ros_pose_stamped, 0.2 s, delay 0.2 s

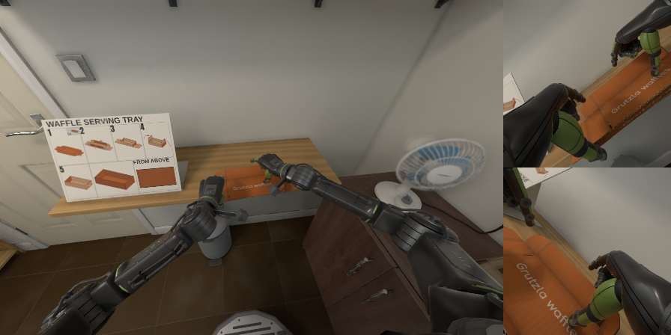R 607 -103 45, 48 29 -83, 70 45 56, 60, tips 14 -3 125, 15 99 125, 6 43 74, -10 40 66, -21 39 60. L 513 48 49, 52 -7 -85, -84 10 -53, 62, tips 15 6 124, 15 -99 125, 6 -44 74, -10 -40 66, -22 -39 60. Base. Head -7 42. Camera 101 -11 526, 74 -9 -67, -12 -99 0
right_pose: {position: {x: 0.6069, y: -0.1026, z: 0.0447}, orientation: {x: 0.462, y: 0.838, z: 0.252, w: 0.146}}
right_gripper: {position: 0.0598}
right_thumb: {thumb_x: 0.0144, thumb_y: -0.0035, thumb_z: 0.1250}
right_index: {index_x: 0.0148, index_y: 0.0995, index_z: 0.1250}
right_middle: {middle_x: 0.0062, middle_y: 0.0432, middle_z: 0.0738}
right_ring: {ring_x: -0.0101, ring_y: 0.0400, ring_z: 0.0660}
right_little: {little_x: -0.0214, little_y: 0.0392, little_z: 0.0597}
left_pose: {position: {x: 0.5127, y: 0.0483, z: 0.0490}, orientation: {x: -0.637, y: 0.720, z: -0.209, w: 0.178}}
left_gripper: {position: 0.0621}
left_thumb: {thumb_x: 0.0153, thumb_y: 0.0057, thumb_z: 0.1241}
left_index: {index_x: 0.0148, index_y: -0.0994, index_z: 0.1254}
left_middle: {middle_x: 0.0062, middle_y: -0.0436, middle_z: 0.0740}
left_ring: {ring_x: -0.0099, ring_y: -0.0404, ring_z: 0.0662}
left_little: {little_x: -0.0217, little_y: -0.0391, little_z: 0.0601}
base: {forward: 0.0000, left: 0.0000, turn_left: 0.000}
head: {pan: -0.121, tilt: 0.732}

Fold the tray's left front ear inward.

right_pose: {position: {x: 0.6086, y: -0.1022, z: 0.0337}, orientation: {x: 0.463, y: 0.837, z: 0.253, w: 0.146}}
right_gripper: {position: 0.0637}
right_thumb: {thumb_x: 0.0155, thumb_y: -0.0069, thumb_z: 0.1240}
right_middle: {middle_x: 0.0061, middle_y: 0.0433, middle_z: 0.0732}
right_little: {little_x: -0.0206, little_y: 0.0391, little_z: 0.0591}
left_pose: {position: {x: 0.5634, y: 0.0361, z: 0.0491}, orientation: {x: -0.584, y: 0.765, z: -0.222, w: 0.159}}
left_gripper: {position: 0.0625}
left_thumb: {thumb_x: 0.0150, thumb_y: 0.0057, thumb_z: 0.1241}
left_index: {index_x: 0.0149, index_y: -0.0997, index_z: 0.1249}
left_middle: {middle_x: 0.0062, middle_y: -0.0437, middle_z: 0.0740}
left_ring: {ring_x: -0.0100, ring_y: -0.0406, ring_z: 0.0664}
left_little: {little_x: -0.0215, little_y: -0.0391, little_z: 0.0602}
base: {forward: 0.0002, left: 0.0001, turn_left: 0.000}
